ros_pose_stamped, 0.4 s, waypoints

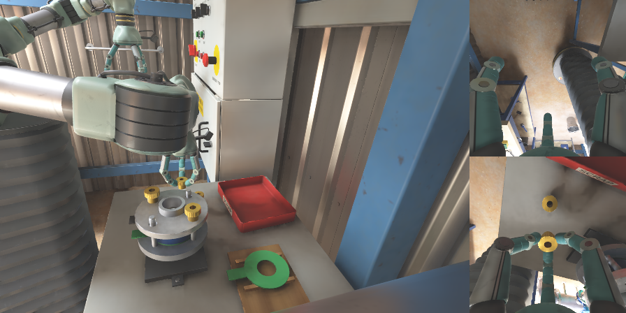R 450 -207 94, -1 0 -100, -41 -91 1, 25, tips 0 -21 146, 17 12 146, -17 11 145. L 439 221 329, 0 0 -100, 21 -98 0, 142, tips 0 82 147, 71 -41 147, -71 -41 147. Base. Camera 235 -782 462, 51 74 -43, 84 -54 5
right_pose: {position: {x: 0.4499, y: -0.2068, z: 0.0936}, orientation: {x: 0.977, y: -0.211, z: -0.003, w: 0.002}}
right_gripper: {position: 0.0253}
right_thumb: {thumb_x: 0.0000, thumb_y: -0.0208, thumb_z: 0.1459}
right_index: {index_x: 0.0172, index_y: 0.0120, index_z: 0.1458}
right_middle: {middle_x: -0.0171, middle_y: 0.0106, middle_z: 0.1454}
left_pose: {position: {x: 0.4387, y: 0.2213, z: 0.3289}, orientation: {x: 0.994, y: 0.106, z: 0.000, w: 0.000}}
left_gripper: {position: 0.1421}
left_thumb: {thumb_x: 0.0000, thumb_y: 0.0820, thumb_z: 0.1466}
left_index: {index_x: 0.0711, index_y: -0.0410, index_z: 0.1465}
left_middle: {middle_x: -0.0711, middle_y: -0.0410, middle_z: 0.1465}
base: {forward: 0.0000, left: 0.0000, turn_left: 0.000}

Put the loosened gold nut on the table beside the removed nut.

right_pose: {position: {x: 0.4572, y: -0.1735, z: 0.0407}, orientation: {x: 0.882, y: -0.472, z: 0.002, w: 0.000}}
right_gripper: {position: 0.0107}
right_thumb: {thumb_x: 0.0000, thumb_y: -0.0078, thumb_z: 0.1400}
right_index: {index_x: -0.0005, index_y: 0.0025, index_z: 0.1359}
right_middle: {middle_x: -0.0003, middle_y: 0.0022, middle_z: 0.1365}
left_pose: {position: {x: 0.4386, y: 0.2215, z: 0.3289}, orientation: {x: 0.994, y: 0.106, z: -0.001, w: 0.001}}
base: {forward: 0.0001, left: 0.0001, turn_left: 0.000}
